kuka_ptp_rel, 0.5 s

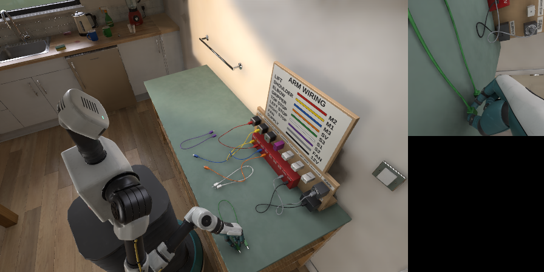R joints -23 14 126 -31 -75 13, 287 -398 14, -15 -57 -81, 97 -26 0, 0, tips 14 35 124, 16 57 125, 6 44 69, -10 41 61, -21 39 56. Torso joints 350. Base. Camera 27 -596 1039, 40 57 -72, 78 -62 -6

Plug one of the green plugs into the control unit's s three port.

PTP_REL {A1 2.50, A2 3.34, A3 9.20, A4 6.08, A5 -11.79, A6 -8.53}
GRIP(0.0)
SET_thumb({thumb_x -0.2, thumb_y -3.0, thumb_z 1.5})
SET_index({index_x -0.4, index_y 3.0, index_z 1.9})
SET_middle({middle_x 0.1, middle_y 0.3, middle_z -3.9})
SET_ring({ring_x 0.2, ring_y 0.9, ring_z -3.8})
SET_little({little_x -1.0, little_y 1.2, little_z -3.8})
